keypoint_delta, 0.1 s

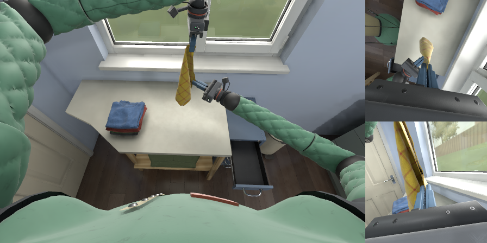R 61 564 587, -85 -11 52, 53 0 85, 3. L 36 379 588, -9 100 -1, -4 0 100, 2. Base. Head 0 57. Camera 1638, 0 85 53, 100 0 0

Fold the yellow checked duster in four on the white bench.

R508493500496509495495509496 L499501497502499497498499506 B500500500 E500500
